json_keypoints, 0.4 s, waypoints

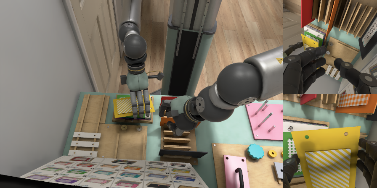R 384 -134 107, 32 12 -94, 85 41 34, 106, tips 0 -65 145, 23 59 147, 0 59 147, -23 59 147. L 473 -6 209, -25 -37 -90, 85 36 -39, 14, tips 0 17 145, 23 -15 147, 0 -15 147, -23 -15 146. Base. Camera 793 0 783, -55 -17 -82, -26 96 -2
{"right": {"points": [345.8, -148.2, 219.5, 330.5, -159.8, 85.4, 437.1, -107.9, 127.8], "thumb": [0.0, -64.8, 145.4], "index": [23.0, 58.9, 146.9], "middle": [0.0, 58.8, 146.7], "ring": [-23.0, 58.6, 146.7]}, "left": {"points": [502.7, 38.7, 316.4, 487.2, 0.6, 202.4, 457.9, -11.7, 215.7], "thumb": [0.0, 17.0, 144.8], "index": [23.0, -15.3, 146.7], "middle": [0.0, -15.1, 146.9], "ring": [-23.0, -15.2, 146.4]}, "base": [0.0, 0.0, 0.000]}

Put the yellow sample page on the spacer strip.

{"right": {"points": [344.2, -147.0, 192.5, 295.7, -157.6, 69.9, 404.1, -134.0, 75.3], "thumb": [0.0, -57.1, 147.1], "index": [23.0, 54.4, 147.5], "middle": [0.0, 54.5, 147.2], "ring": [-23.0, 53.7, 147.0]}, "left": {"points": [432.7, 55.5, 289.5, 432.3, 51.5, 168.4, 399.0, 43.7, 173.7], "thumb": [0.0, 17.1, 144.7], "middle": [0.0, -15.0, 146.9], "ring": [-23.0, -14.7, 146.4]}, "base": [0.3, -0.1, 0.000]}
